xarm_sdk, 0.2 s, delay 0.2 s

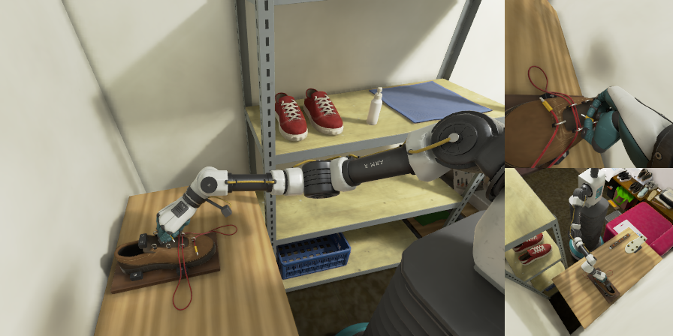R 594 -519 97, 44 -17 -88, 79 55 28, 0, tips 18 36 106, 19 53 107, 6 44 69, -10 40 61, -21 40 55. Base. Camera 501 34 734, -26 -74 -62, -93 37 -6
arm.set_servo_cartesian([593.8, -519.1, 96.5, 162.1, 21.9, 118.0])
arm.set_gripper_position(0)
arm.move_thumb(17.6, 35.8, 106.3)
arm.move_index(19.0, 52.6, 107.4)
arm.move_middle(6.5, 44.1, 69.4)
arm.move_ring(-9.7, 40.2, 61.2)
arm.move_little(-20.8, 39.9, 55.4)
base.move(0.0, 0.0, 0.0)

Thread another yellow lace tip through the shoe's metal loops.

arm.set_servo_cartesian([595.1, -518.7, 99.3, 159.0, 13.8, 104.3])
arm.move_thumb(17.6, 39.7, 105.3)
arm.move_index(20.0, 48.1, 105.8)
arm.move_middle(6.5, 44.1, 66.4)
arm.move_ring(-9.7, 41.3, 58.1)
arm.move_little(-20.9, 40.9, 52.9)
base.move(0.1, 0.0, 0.0)
